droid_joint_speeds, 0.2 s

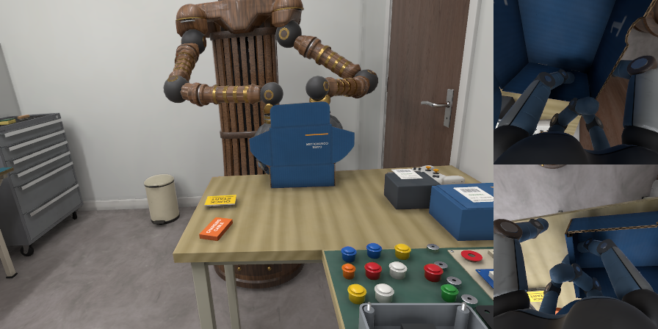R joints 5 63 -87 80 62 -90 38, 628 145 47, 0 -4 -100, 80 60 -2, 32, tips 0 -80 179, 18 0 179, 0 -28 107, -19 2 179. L joints 66 58 -95 108 50 -102 96, 607 367 60, 1 17 -99, -58 -80 -15, 25, tips 0 70 178, 23 7 181, 0 25 113, -3 -8 172. Torso joints 384. Base. Camera 1779 181 440, -95 -11 -31, -9 99 -8

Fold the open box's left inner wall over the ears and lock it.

[0.00, 0.00, 0.00, 0.00, 0.00, 0.00, 0.00, 0.82, 0.000, 0.000, 0.000, 0.000, 0.000, 0.000, 0.000, 0.000, 0.000, 0.000, 0.000, 0.000, 0.00, 0.00, 0.00, 0.00, 0.00, 0.00, 0.01, 0.95, 0.000, 0.000, 0.000, 0.000, 0.000, 0.000, 0.000, 0.000, 0.000, 0.000, 0.000, 0.000, 0.000, 0.000, 0.000, 0.00]
